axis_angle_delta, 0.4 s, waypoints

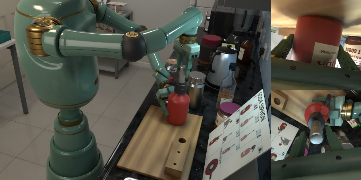R 533 -49 275, 0 0 -100, -57 82 0, 44. L 532 -45 59, 44 -77 -47, 87 49 0, 92. Base. Camera 465 -1059 740, -11 86 -50, 99 15 4

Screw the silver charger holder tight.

right position: -0.1 0.0 0.0; rotation: 0.00 0.02 1.00 6.2
left position: 0.0 0.0 0.1; rotation: 0.74 -0.65 0.17 0.2; gripper: 8.2
base: 0.0 0.0 0.0
